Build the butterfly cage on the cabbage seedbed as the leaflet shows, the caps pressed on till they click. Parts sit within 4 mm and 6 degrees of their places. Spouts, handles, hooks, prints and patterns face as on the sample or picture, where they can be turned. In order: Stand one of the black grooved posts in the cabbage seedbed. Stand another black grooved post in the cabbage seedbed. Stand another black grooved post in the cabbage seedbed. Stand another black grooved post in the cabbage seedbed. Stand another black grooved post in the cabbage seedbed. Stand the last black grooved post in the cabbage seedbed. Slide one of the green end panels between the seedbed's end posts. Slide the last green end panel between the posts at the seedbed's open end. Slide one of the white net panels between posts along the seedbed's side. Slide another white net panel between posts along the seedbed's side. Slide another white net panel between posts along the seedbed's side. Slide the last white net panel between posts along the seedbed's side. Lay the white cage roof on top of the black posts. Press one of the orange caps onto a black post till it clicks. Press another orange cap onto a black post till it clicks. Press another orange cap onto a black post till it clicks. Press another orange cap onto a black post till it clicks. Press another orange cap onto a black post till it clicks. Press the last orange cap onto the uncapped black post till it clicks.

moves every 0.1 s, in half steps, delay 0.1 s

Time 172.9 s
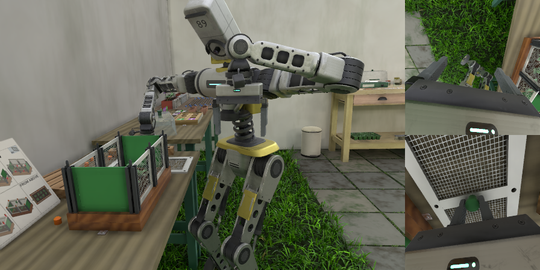C513 R432607574499600500511500599029e438519638 L523542426500600500407500537110e592507432

hold
hold
hold
R499484499
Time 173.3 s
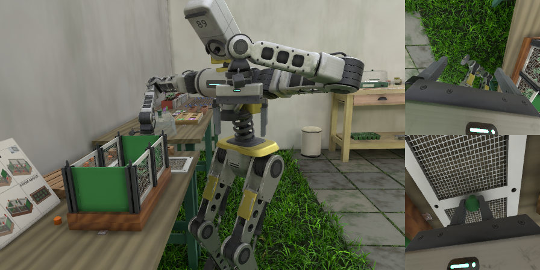C513 R432607574499600500511500599029e438519638 L523542426500600500407500537110e592507432

R499464499
R499436499
R501414499
R502398496500498500500
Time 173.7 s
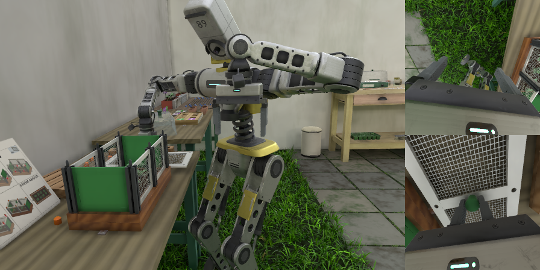C513 R432598574499600500511500599029e440517640 L523542426500600500407500537110e592507432

R500390492500496500500
R499388490500494500500
R499390484500492500500
R499392479500490500500
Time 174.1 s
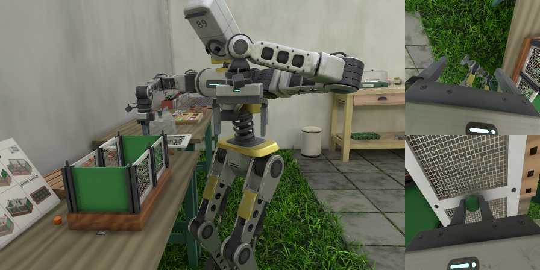C513 R432574572499600500508500600029e444515644 L523542426500600500407500537110e592507432

R499394473500488500500
R498396466500484500500e461472462 Le499500501
R497400456500478500500e456458448
R495410442500472500500
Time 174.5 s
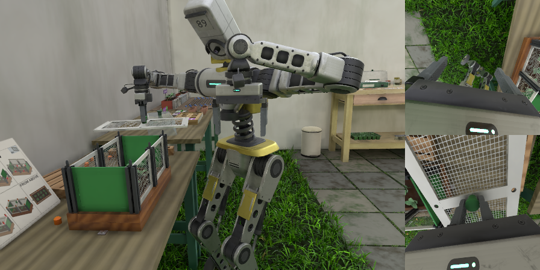C513 R432552566500600500497500600029e438512638 L523542426500600500407500537110e592507432

R496424432500466500500
R498442425500464500500
R497458424499462501500
R495468422499462501500
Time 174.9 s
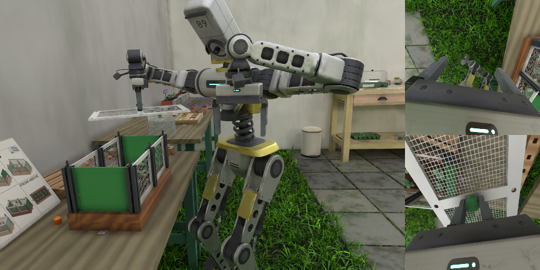C513 R431538554500600500476500597029e428502623 L523542426500600500407500537110e592507432

R497472424499462501500
R497478424499464501500
R497484424499464501500
R497490424500462500500
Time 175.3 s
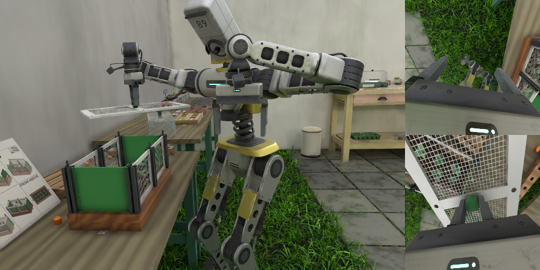C513 R431532535499600500447500585029e423496606 L523542426500600500407500537110e592507432

R497494424500462500500
R497498424499462501500
R497504424499462501500e499490432
R497510424499464501500
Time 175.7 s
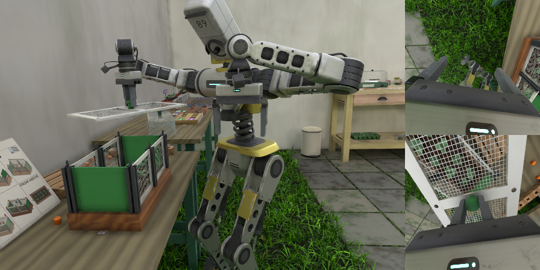C513 R430531519500600500425500566029e421494590 L523542426500600500407500537110e592507432

R497512424499464501500
R497518424500462500500
R495522425500462500500
R496528426500462500500
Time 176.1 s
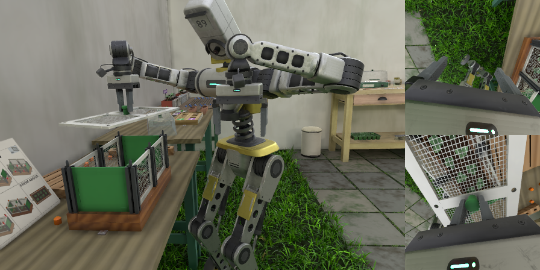C513 R430534504500600500411500545029e422493575 L523542426500600500407500537110e592507432

R496536426499464501500
R498548433499468501500
R497556445499474501500
R497550467500484500500
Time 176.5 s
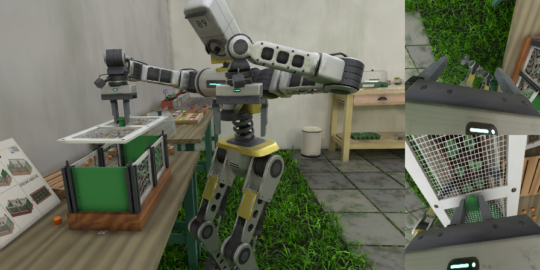C513 R429543487500600499402500518029e424497560 L523542426500600500407500537110e592507432

R499536487500494500500
R500518497
R500506500
R500500500
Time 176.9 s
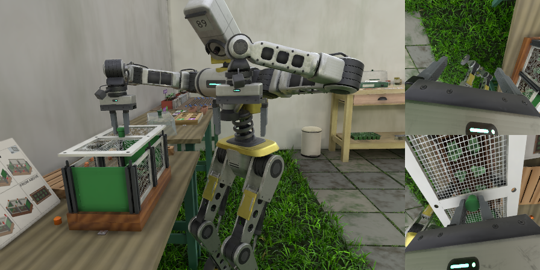C513 R429550484500600499401500513029e425502556 L523542426500600500407500537110e592507432

hold
hold
hold
R501506501500498500500
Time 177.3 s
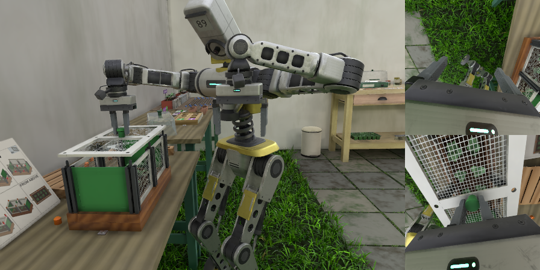C513 R429550484500600499401500513029e425502556 L523542426500600500407500537110e592507432

R501516501
R501520501501498499500
R500518500
R500520500
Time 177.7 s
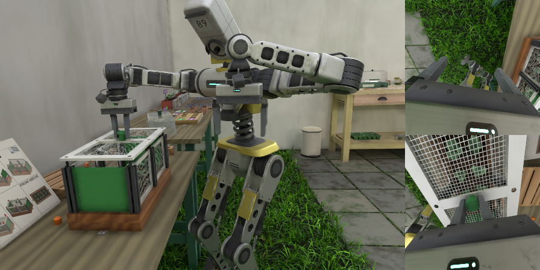C513 R429554484500600500401500511029e425503557 L523542426500600500407500537110e592507432

R500524500
R500524500
R500522500
R501514501
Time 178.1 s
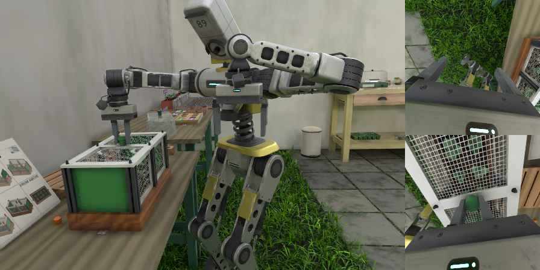C513 R429559484500600500401500512029e424506556 L523542426500600500407500537110e592507432

hold
hold
R500506500
R500502500500500500523
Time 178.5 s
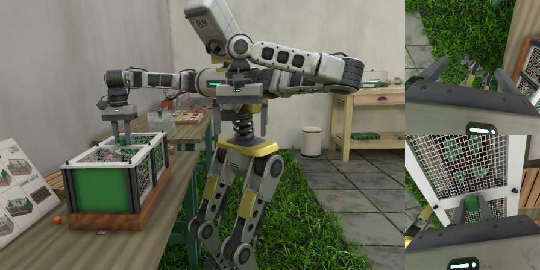C513 R429559484500600499401500512029e424506557 L524542426500600500407500537110e592507432

R500500500
hold
hold
hold
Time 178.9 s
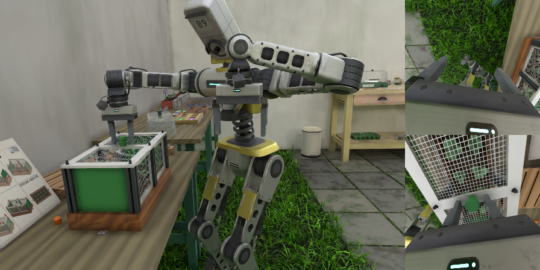C513 R429559484500600499401500512052e424506557 L523542426500600500407500537110e592507432

hold
R500486500
R500468503
R498450504
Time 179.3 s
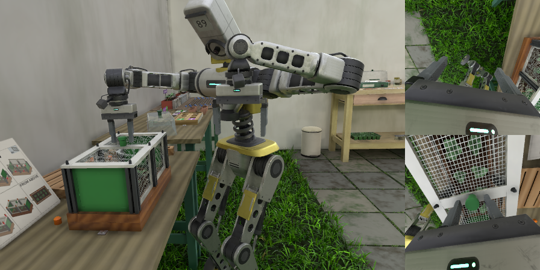C513 R429557484500600499401500512052e424505557 L523542426500600500407500537110e592507432

R494442511500498500500
R479442539501492501500
R464450570503486503497
R455472589503482503500
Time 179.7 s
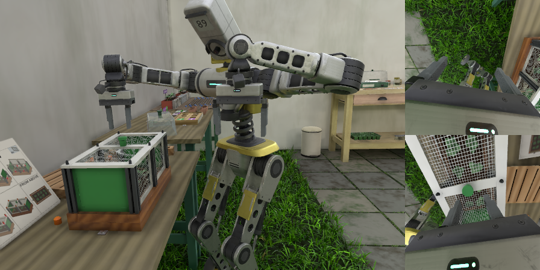C513 R426545490499600500400499508052e424500560 L524542426500600500407500537110e592507432

R452492598504480502500
R450506599506478503500
R450510599506478503497e490506592
R450514599506478503500e496508589
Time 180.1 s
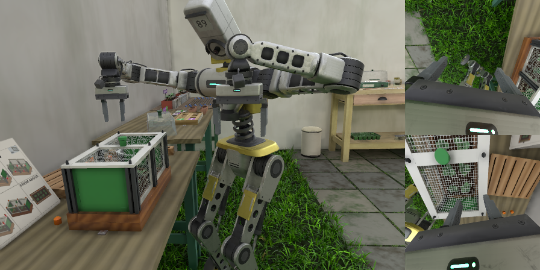C513 R416543510497600502400497492046e419500578 L523542426500600500407500537110e592507432

R449512598504480502500e502512592
R449514598504480502500
R450514599506480503500
R450518599506478503500
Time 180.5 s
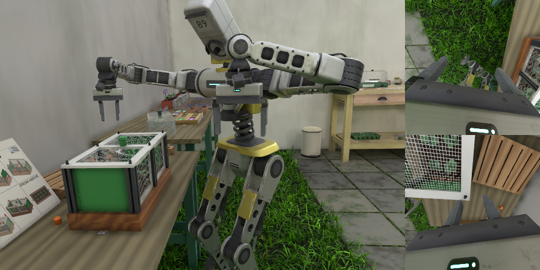C513 R405546531495600504403496477046e419502597 L523542426500600500407500537110e592507432

R451522596504480504497
R451526596506480503500
R451528596506480503500
R452530595504480502500
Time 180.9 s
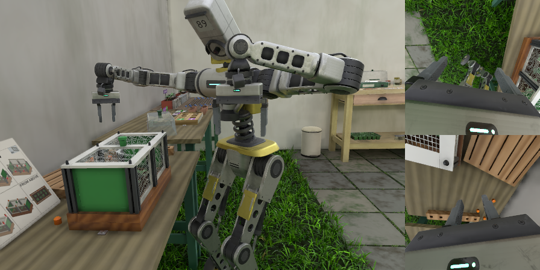C513 R394551552492599506407495462043e423507614 L523542426500600500407500537110e592507432

R453534593504480502500
R452538592506480503500
R452540592506480503500
R454544591506480503500
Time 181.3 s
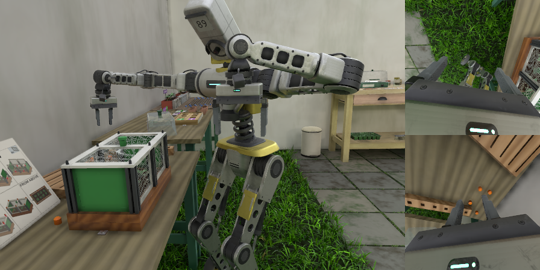C513 R384558572489599508414495449043e429511626 L523542426500600500407500537110e592507432

R455546589504480502500
R455548589506482500500
R455548589507482502500
R454548588506480503500
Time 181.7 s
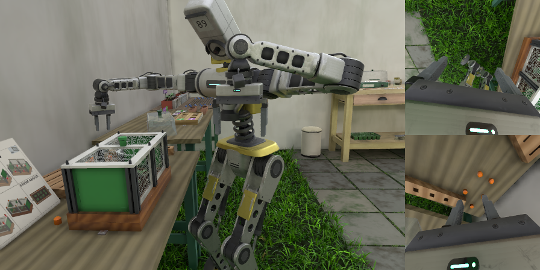C513 R374568591488599510422496438043e434514633 L523542426500600500407500537110e592507432

R455548589506480503500
R456548588506482503500
R456550585506482500500
R460554577506484500500
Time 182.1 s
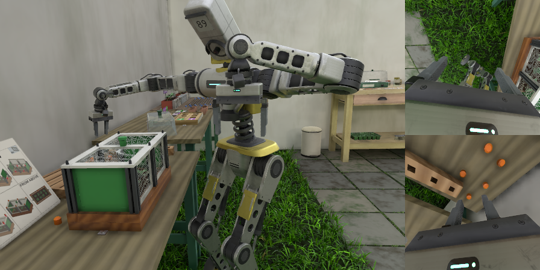C513 R364579610485598512431498427043e437515636 L523542426500600500407500537110e592507432

R464558567504486502500e486506488
R472564554504488502500e486506483
R478564543503490503500e484510480
R487554524
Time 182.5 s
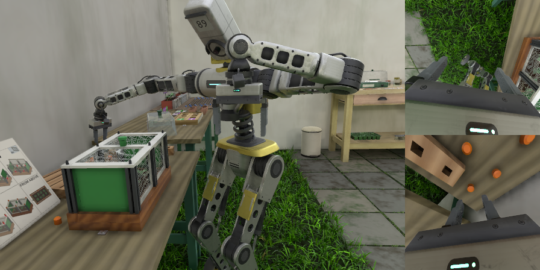C513 R357592624483598513439500421043e434517633 L523542426500600500407500537110e592507432

R495536510501498501500
R500520500
R500508500
hold
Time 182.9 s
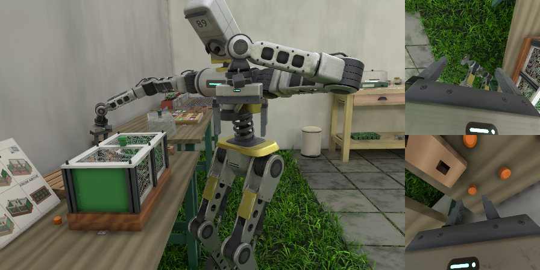C513 R356599626482597514440500420043e432519631 L523542426500600500407500537110e592507432

hold
hold
R500500500
R500502500
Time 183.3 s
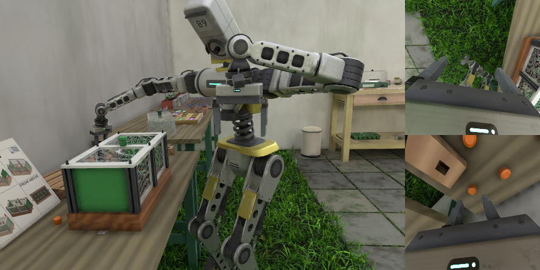C513 R356599626482597514440500420043e432519630 L523542426500600500407500537110e592507432

R500510500
R499522499
R499538499
R499550499
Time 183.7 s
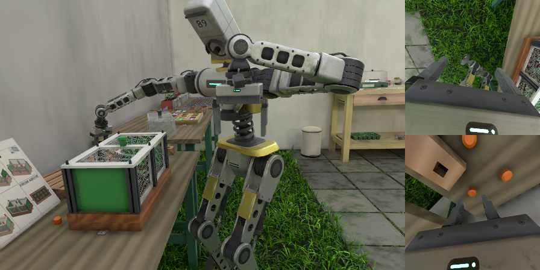C513 R356602626482597513440500420043e431520629 L523542426500600500407500537110e592507432

R501544499
R500530500
R500514500
hold
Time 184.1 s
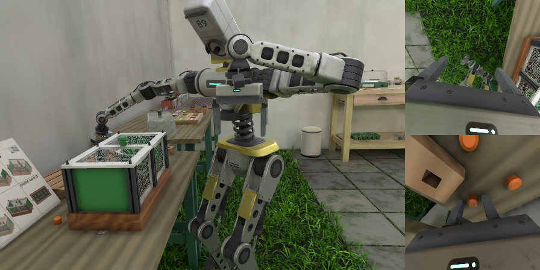C513 R356610626482597514440500420043e429524626 L523542426500600500407500537110e592507432

hold
R500500500499500499460
R500500500499500499460
R500500500500500500474
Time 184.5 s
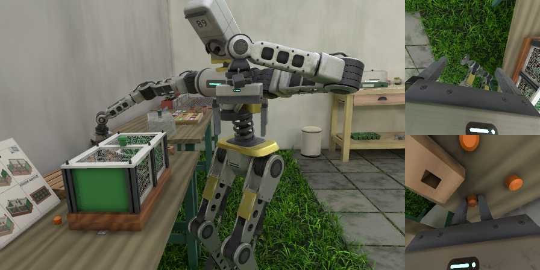C513 R356611626483598513440500420021e429524626 L523542426500600500407500537110e592507432

hold
hold
hold
hold
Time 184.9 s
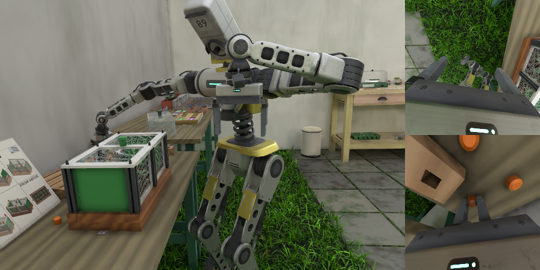C513 R356611626482598513440500420021e429524626 L523542426500600500407500537110e592507432

hold
R500486500
R502470496
R509446486
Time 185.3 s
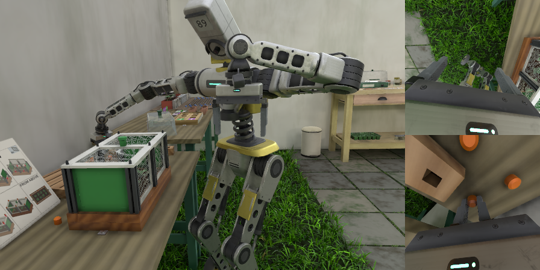C513 R356609626482598513440500420021e430524626 L523542426500600500407500537110e592507432

R518428469500498500500
R528424451500496500500
R539432436499494499500
R545442425499494499500
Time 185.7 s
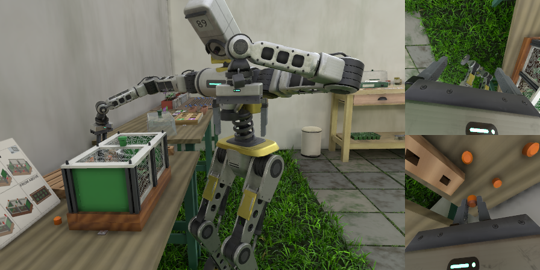C513 R360594618482597513442500418021e434518633 L523542426500600500407500537110e592507432

R548450419500494500500
R549456415500494500500
R549458415499494499500
R551458417500492497500
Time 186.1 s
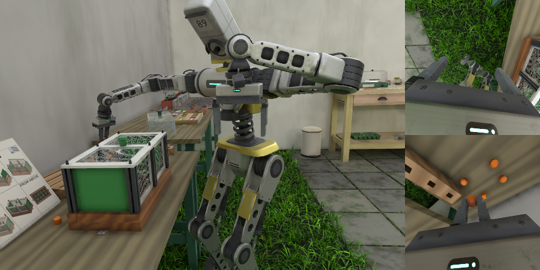C513 R369584603481597512445500416021e437516637 L523542426500600500407500537110e592507432

R549456415500492497500
R549456415500494500500
R548456416500494500500
R548456416499492499500e477486472 Le499500501
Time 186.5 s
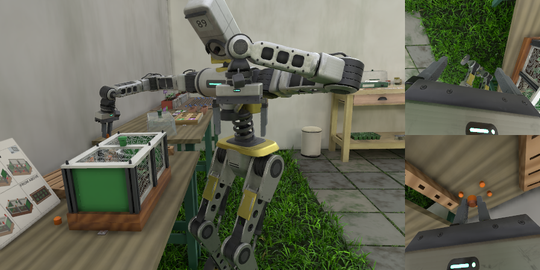C513 R381574583480597511450500413021e435515635 L523542426500600500407500537110e592507432

R551458417499492499500e474484467
R551456417500494500500e472484458
R551458417500494500500e470484454
R548456416499494499500e469482447
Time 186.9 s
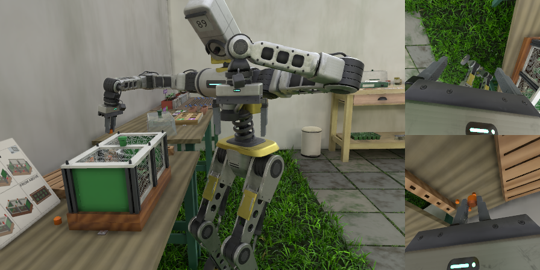C513 R392565565480597510455500411021e430512628 L523542426500600500407500537110e592507432

R548456416499492499500e471478443
R549458418500492500500
R548462419500494500500
R545470422500494500500
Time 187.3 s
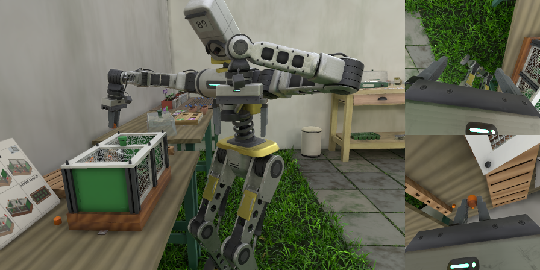C513 R403555548479597509459500409021e424508616 L523542426500600500407500537110e592507432

R540480429499494499500
R530496450
R516510474500498500500
R507512490
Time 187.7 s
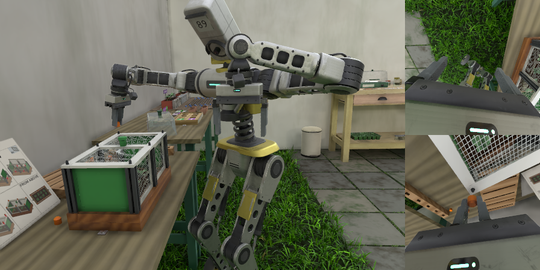C513 R410552535480598508462500407021e420504603 L523542426500600500407500537110e592507432

R502506496
hold
R500500500
hold
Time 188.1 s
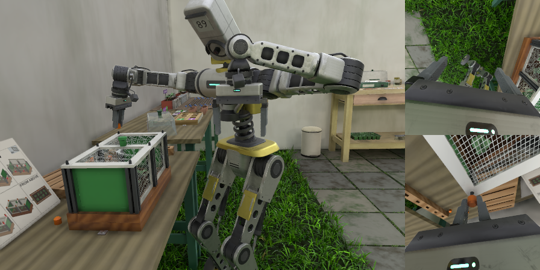C513 R411554534480598508463500407021e420505601 L523542426500600500407500537110e592507432

hold
hold
R500506500
R500514500
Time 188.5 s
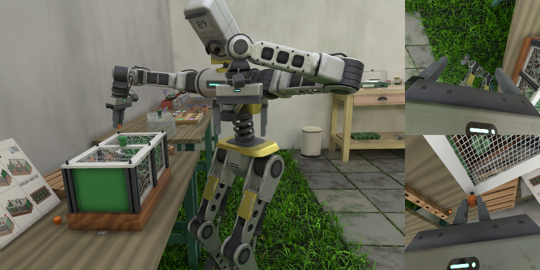C513 R411554534480598508463500407021e420505601 L523542426500600500407500537110e592507432

R499518501
R499518501
R500518500
R500518500
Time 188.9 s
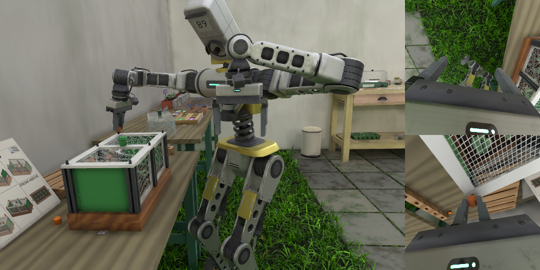C513 R411557534480598508463500407021e420506602 L523542426500600500407500537110e592507432

R500522500
R500526500
R500530500
R500538500
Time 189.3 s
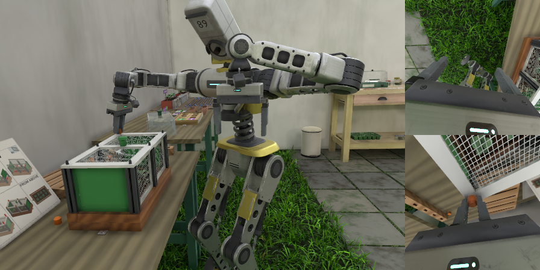C513 R411559534478597508462499407021e419507602 L524542426500600500407500537110e592507432

hold
hold
R500516503
R501504501502498496521
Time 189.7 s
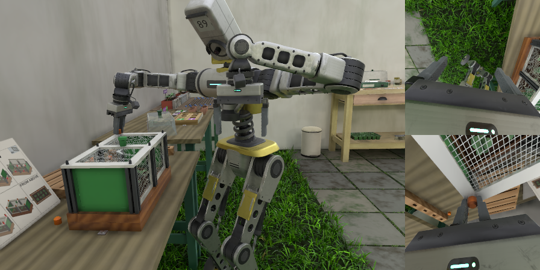C513 R411560534478597508462499407021e419508601 L524542426500600500407500537110e592507432

R500500500
hold
hold
hold
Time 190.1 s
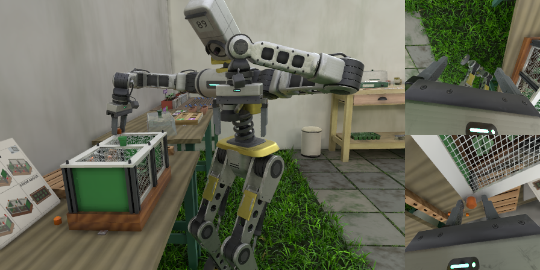C513 R411560534480598508463500407042e419508601 L524542426500600500407500537110e592507432

hold
R500484500
R498468504500502500500
R494450514499504501500
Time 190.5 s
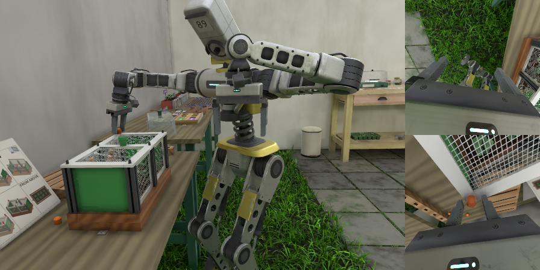C513 R411558534480598508463500407042e419507601 L523542426500600500407500537110e592507432

R485446531497506500500
R470472559496512496500e517494558
R455508584495516494500e525512579
R453536593493518493500e531524586
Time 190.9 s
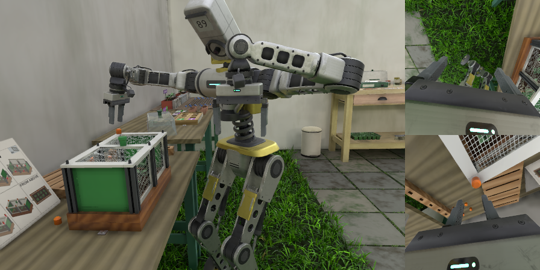C513 R406551543482598507457499410042e421505608 L524542426500600500407500537110e592507432

R455550592493518493500e535524577
R455554589495518494500e536526570
R455554589496518496500e536524562
R455554589496518493500
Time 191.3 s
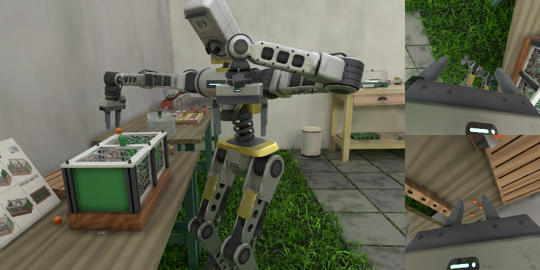C513 R396561563488599505445497416042e429510625 L523542426500600500407500537110e592507432

R455554589496518493500
R455554589497518494500
R455554589496518496500
R456554588495518494500
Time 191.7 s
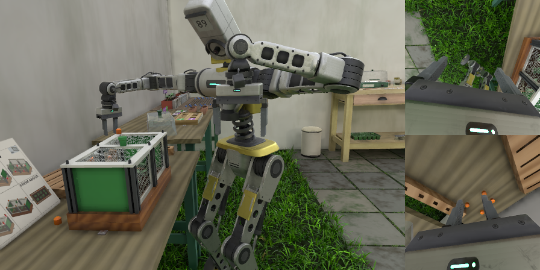C513 R386572582493600503434498425042e435514635 L523542426500600500407500537110e592507432

R456554585496518493500
R459558579497516494500
R464562570499514496500
R471568557499512496500
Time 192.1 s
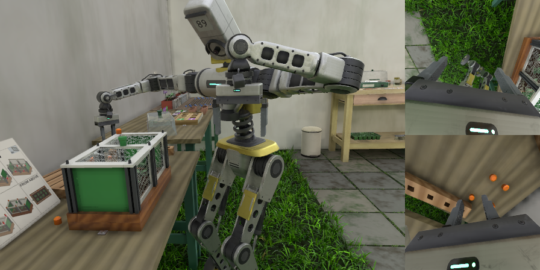C513 R377585599498600501425499434042e438515638 L523542426500600500407500537110e592507432

R478568543500508497500
R488558525500506500500
R495540510
R497520503500500500500
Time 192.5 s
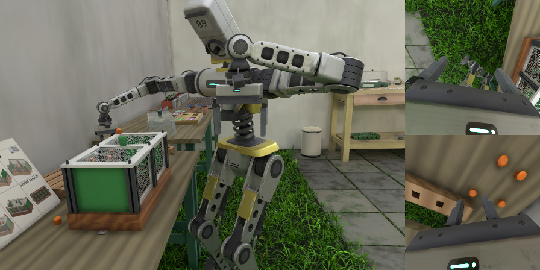C513 R373598607500600500421500438042e435518635 L523542426500600500407500537110e592507432

R499508501
hold
hold
hold
